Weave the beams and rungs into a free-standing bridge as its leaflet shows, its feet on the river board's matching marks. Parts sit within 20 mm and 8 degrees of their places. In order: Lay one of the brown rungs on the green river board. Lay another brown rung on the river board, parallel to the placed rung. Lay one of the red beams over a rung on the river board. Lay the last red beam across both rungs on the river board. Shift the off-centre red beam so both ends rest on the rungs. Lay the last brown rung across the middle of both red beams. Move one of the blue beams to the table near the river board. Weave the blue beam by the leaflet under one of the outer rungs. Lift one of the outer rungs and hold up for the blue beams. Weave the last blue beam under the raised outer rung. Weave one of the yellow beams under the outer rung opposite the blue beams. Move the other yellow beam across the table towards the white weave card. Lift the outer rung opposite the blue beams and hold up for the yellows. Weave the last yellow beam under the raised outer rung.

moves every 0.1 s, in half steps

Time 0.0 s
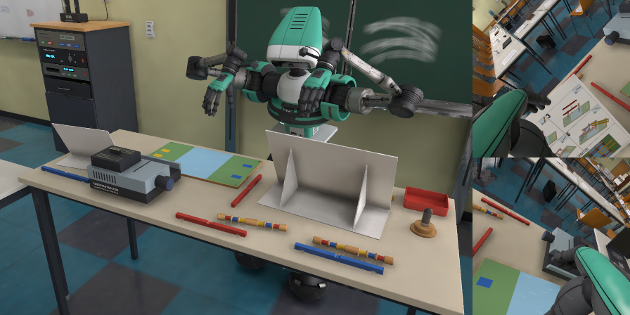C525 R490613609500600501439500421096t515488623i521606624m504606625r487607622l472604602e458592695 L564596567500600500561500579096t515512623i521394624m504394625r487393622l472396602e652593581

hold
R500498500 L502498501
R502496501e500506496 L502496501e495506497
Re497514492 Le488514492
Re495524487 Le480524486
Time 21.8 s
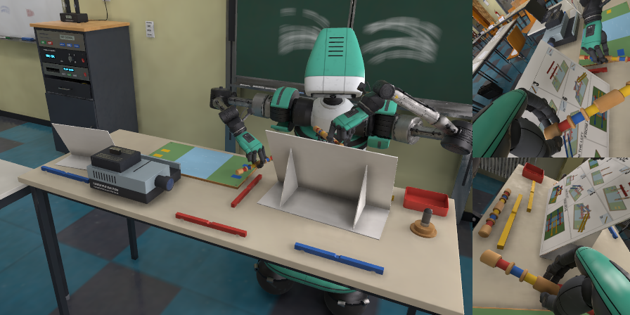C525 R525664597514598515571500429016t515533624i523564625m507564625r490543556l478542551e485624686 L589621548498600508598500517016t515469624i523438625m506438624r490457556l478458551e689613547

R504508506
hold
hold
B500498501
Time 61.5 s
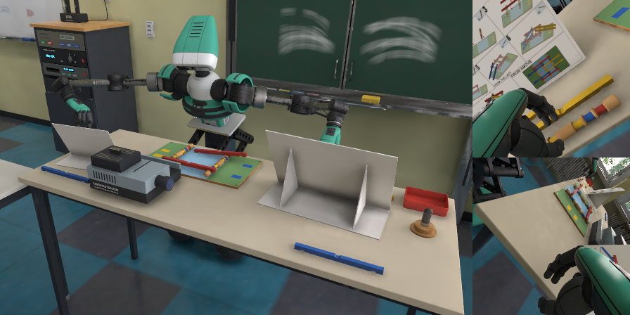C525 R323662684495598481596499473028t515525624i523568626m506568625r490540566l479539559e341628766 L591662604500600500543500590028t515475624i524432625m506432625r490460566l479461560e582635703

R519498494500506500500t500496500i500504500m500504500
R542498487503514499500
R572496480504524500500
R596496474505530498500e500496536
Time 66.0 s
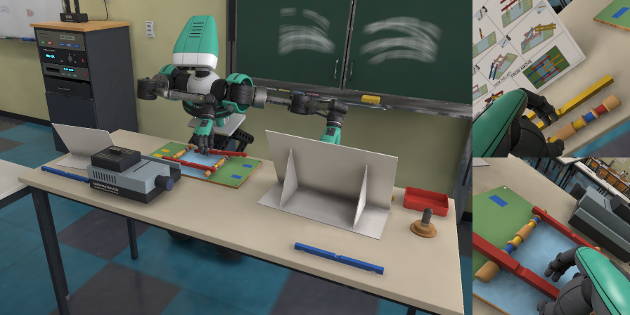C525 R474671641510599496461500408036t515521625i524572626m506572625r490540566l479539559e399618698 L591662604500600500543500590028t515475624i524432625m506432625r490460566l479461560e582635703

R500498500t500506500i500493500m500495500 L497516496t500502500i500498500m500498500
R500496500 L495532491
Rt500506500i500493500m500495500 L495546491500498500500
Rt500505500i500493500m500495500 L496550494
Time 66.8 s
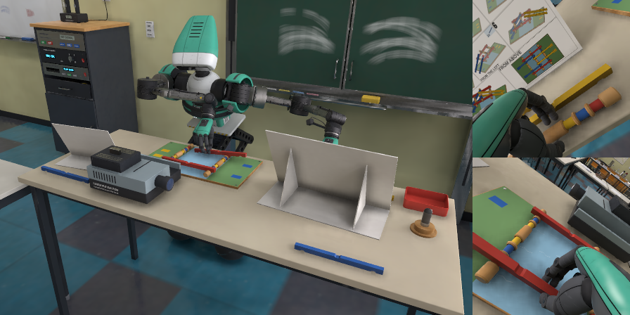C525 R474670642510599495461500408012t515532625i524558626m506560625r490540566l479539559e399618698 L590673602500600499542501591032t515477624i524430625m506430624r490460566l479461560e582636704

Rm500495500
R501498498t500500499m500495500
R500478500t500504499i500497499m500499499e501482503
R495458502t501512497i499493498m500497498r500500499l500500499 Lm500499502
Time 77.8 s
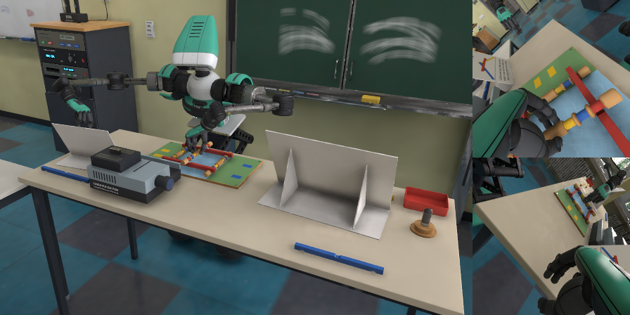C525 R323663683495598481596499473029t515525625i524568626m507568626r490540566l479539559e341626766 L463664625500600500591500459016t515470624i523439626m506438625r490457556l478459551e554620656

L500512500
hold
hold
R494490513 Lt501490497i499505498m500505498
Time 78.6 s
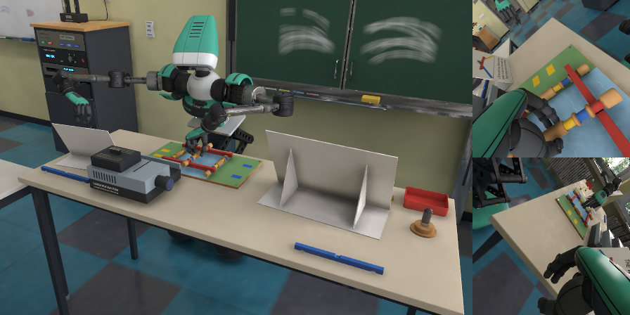C525 R318655694495598480596499473029t515525625i524568626m507568626r490540566l479539559e341625771 L463665625500600500592500460021t514472624i523437626m506436626r490457556l478459551e554621656

R467446575 Lt500502500i500497500m500497500
R468448573 Lt500506500i500492500m500493500r500500503l500501502
R471452568 Lt500504500i500493500r500501504l501503503
R476462553e503484517 Lr500503504l501502505
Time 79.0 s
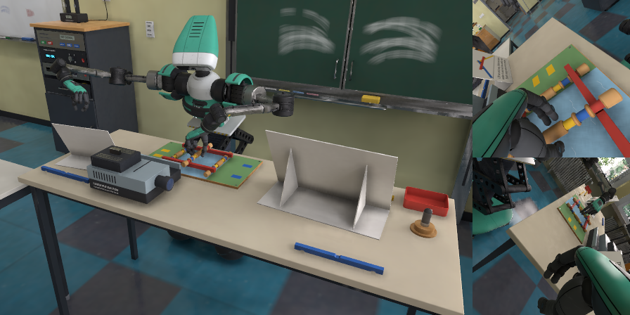C525 R312645708495598480596499473029t515525625i524568626m507568626r490540566l479539559e342623777 L463665625500600500592500460032t514477624i523430626m506430626r490458559l479461554e554621656

R483472539 L500496500t501500500r500501505e500492500
R493486519 L500478500r500501505
R497494505 L499458497500498500500r500500504l500500502
L496452494502488501500i500501499
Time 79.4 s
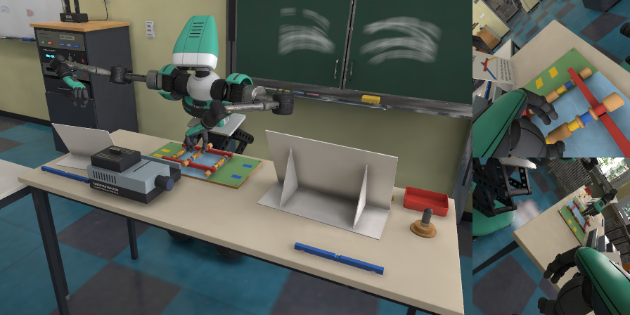C525 R310643711495598480596499473029t515525625i524568626m507568626r490540566l479539559e342621779 L463660625500600500592500461033t515477624i523429626m506429626r490460565l479461558e554619656

R500500500 L490458488503476499500l500500502
L487472485504466497500r500500501
L486484482505462498500
L485490481504460500500
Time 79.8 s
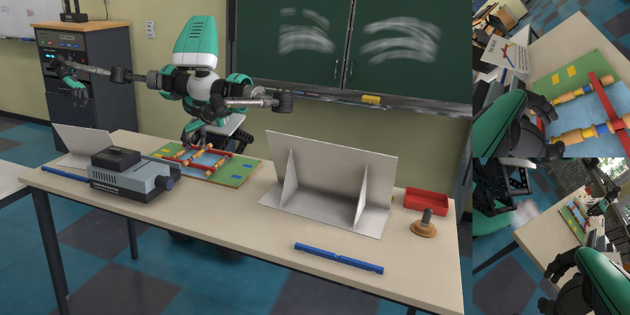C525 R310643711495598481596499473029t515525625i524568626m507568626r490540566l479539559e342621779 L460655622501600504599500483032t515477624i523430625m506429626r490460566l478461559e554618656

L486492482504460500500
L486490482504460502500
L486492482504460502500
L486492482504462500500e500490500
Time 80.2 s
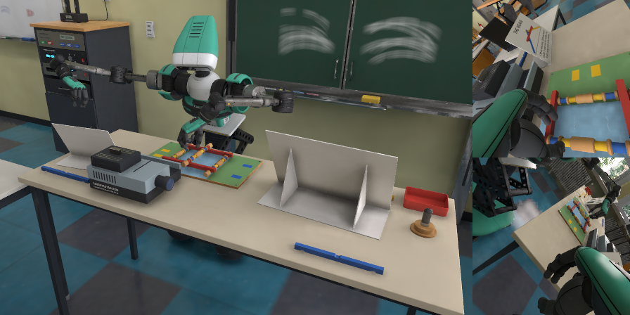C525 R310643711495598481596499473029t515525625i524568626m507568626r490540566l479539559e342621779 L457654618499600507599500511032t515477624i523430625m506429626r490460566l479461559e554617656

L486492482504464500500e498488499
L489492486502470501500e497490501
L494496490502478501500
hold
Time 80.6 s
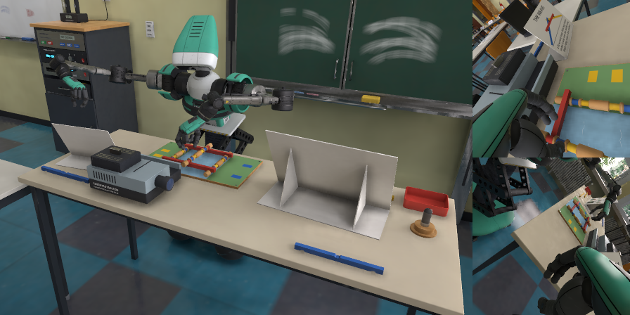C525 R310643711495598481596499473029t515525625i524568626m507568626r490540566l479539559e342620779 L455652615497600509595500530032t515477624i523430625m506429626r490460566l479461559e554616656

L500500500500496500500
hold
hold
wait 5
B500499501
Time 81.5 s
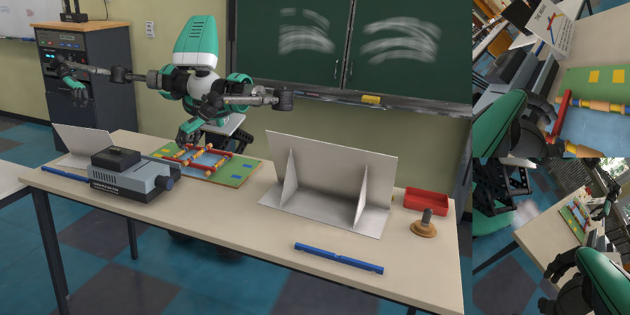C525 R310643711495598481596499473029t515525625i524568626m507568626r490540566l479539559e342621779 L455653615497600508595500530032t515477624i523430625m506429626r490460566l479461559e554616656

B499496504
B499491508
B498487513
B498482518
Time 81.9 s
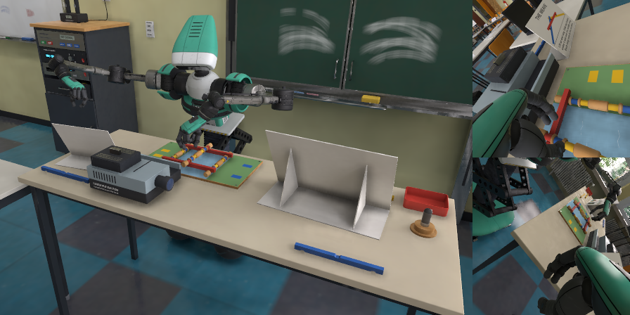C525 R309643710496598481597500475029t515525625i524568626m507568626r490540566l479539559e339620778 L456653617497600508595500532032t515477624i523430625m506429626r490460566l479461559e554616659

B497477522
B496472527
B495468531
B495464536
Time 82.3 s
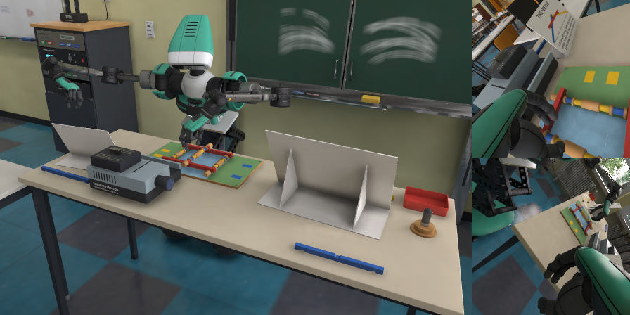C525 R305643704497598480598499482029t515525625i524568626m507568626r490540566l479539559e330621775 L458653622496600508592500539032t515477624i523430625m506429626r490460566l479461559e552616672

B495460539
B495456544
B495452547
B495449551
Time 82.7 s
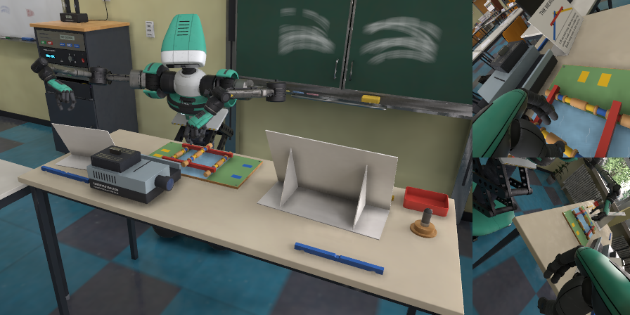C525 R299643695499598480600500494029t515525625i524568626m507568626r490540566l479539559e316621767 L461653631495600508587500550032t515477624i523430625m506429626r490460566l479461559e549616692

B494445553
B494442556
B494440559
B494438562
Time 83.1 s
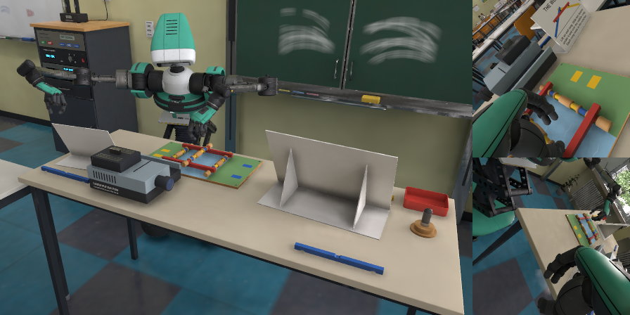C525 R293643682502598480600499510029t515525625i524568626m507568626r490540566l479539559e298621756 L462652644494600507578500562032t515477624i523430625m506429626r490460566l479461559e540616717

B493435564
B493433565
B493432566
B494431567
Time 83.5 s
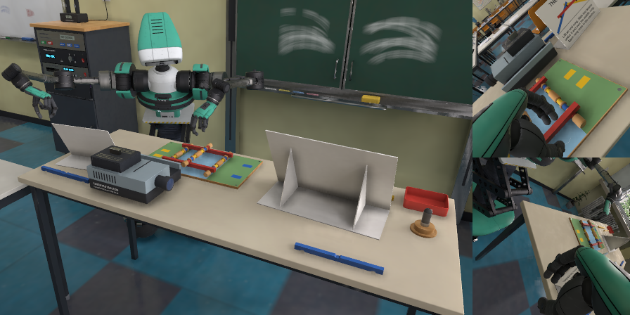C525 R288643665506598481596499527029t515525625i524568626m507568626r490540566l479539559e280620739 L462652659493600506566500575032t515477624i523430625m506429626r490460566l479461559e525616744

B494431568
B494430569
L500500500 B493430569
B493430569
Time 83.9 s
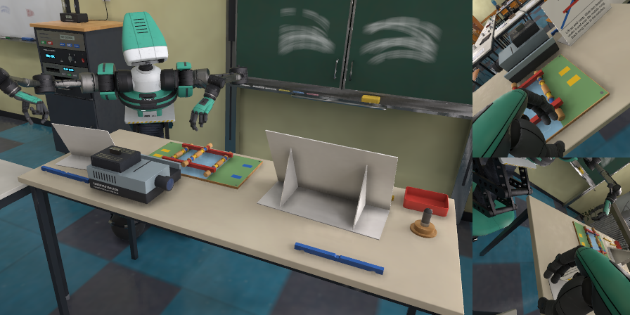C525 R287643647509598483589499545029t515525625i524568626m507568626r490540566l479539559e265621718 L459653673492600504550500587032t515477624i523430625m506429626r490460566l479461559e504616770

B493431568
B494432567
B494433565
B494434564
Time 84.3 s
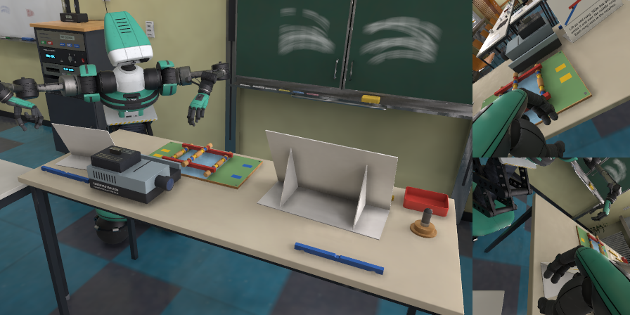C525 R289643629513598485579499561029t515525625i524568626m507568626r490540566l479539559e254621695 L453652687492600503533500594032t515477624i523430625m506429626r490460566l479461559e480616791

B493436562
B493439560
B494442558
B494444555
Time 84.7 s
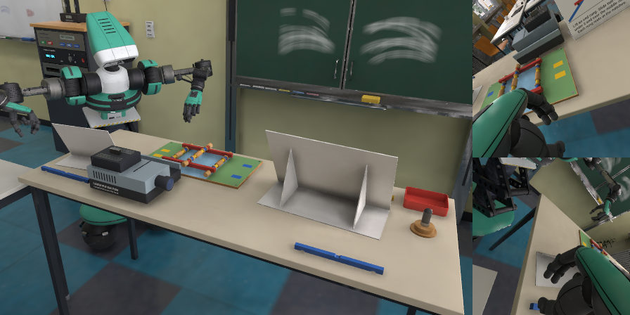C525 R294643614515598487568499574029t515525625i524568626m507568626r490540566l479539559e249621673 L445652699491600501516500599032t515477624i523430625m506429626r490460566l479461559e454616805

B494447552
B494451548
R499498502498500499500 B495454545
B495458541
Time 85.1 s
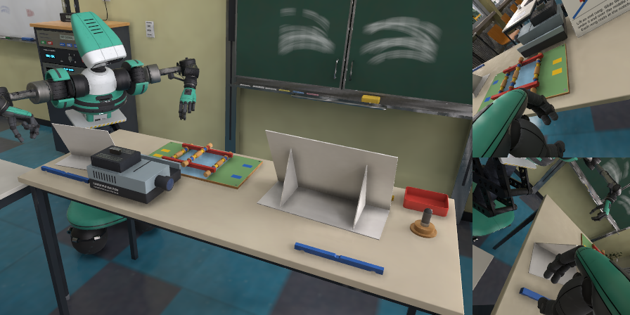C525 R300643602517598489557499582029t515525625i524568626m507568626r490540566l479539559e246621654 L438652707491600500503500600032t515477624i523430625m506429626r490460566l479461559e432616814

B496462538
B496467533
B496470529
B496475524
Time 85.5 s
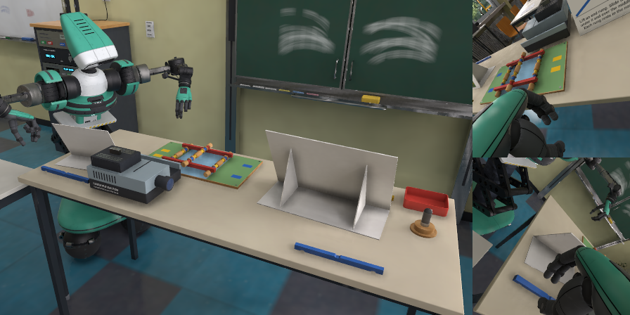C525 R305643594518598490549500587029t515525625i524568626m507568626r490540566l479539559e246621641 L432653712491600499493500600032t515477624i523430625m506429626r490460566l479461559e416616818

B497480520
B498485515
B499489511
B499494506
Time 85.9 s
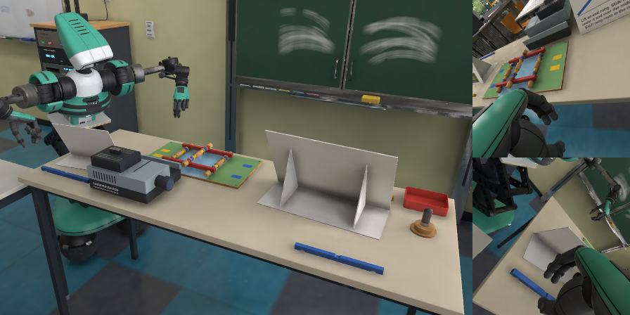C525 R307643590519598491545500590029t515525625i524568626m507568626r490540566l479539559e247621635 L429652714491600499488500599032t515477624i523430625m506429626r490460566l479461559e408616819

B501494503
B506486505
B512476508
B513474509
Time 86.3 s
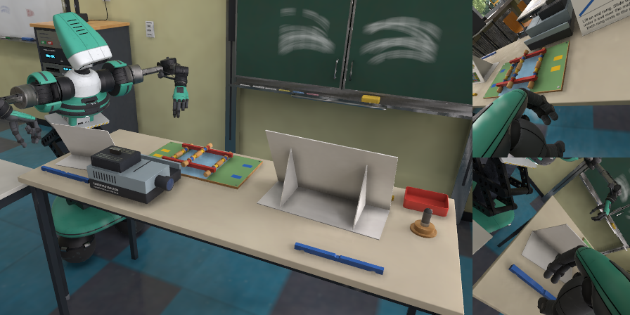C525 R309642586519598491543500590029t515525625i524568626m507568626r490540566l479539559e247621629 L428652712491600498487501599032t515477624i523430625m506429626r490460566l479461559e405616816

B509482505
hold
hold
hold
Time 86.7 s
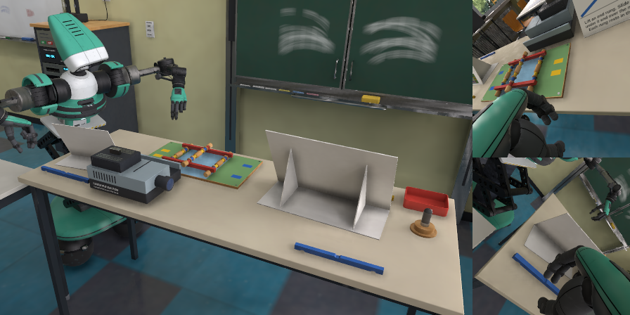C525 R309643581519598492542500591029t515525625i524568626m507568626r490540566l479539559e247621623 L427652708491600499486500599032t515477624i523430625m506429626r490460566l479461559e404616812

hold
hold
hold
hold
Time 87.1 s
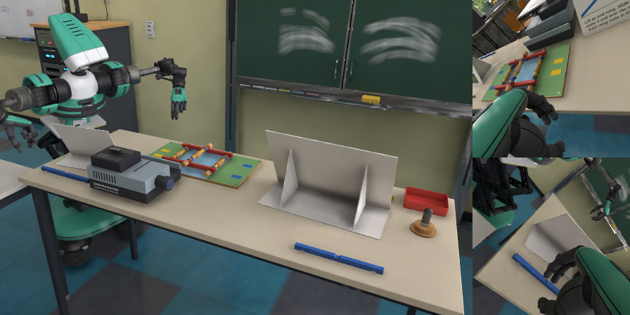C525 R309643580519598492542500591029t515525625i524568626m507568626r490540566l479539559e247621623 L427653707491600499486500599032t515477624i523430625m506429626r490460566l479461559e404616812

hold
hold
hold
R512508504
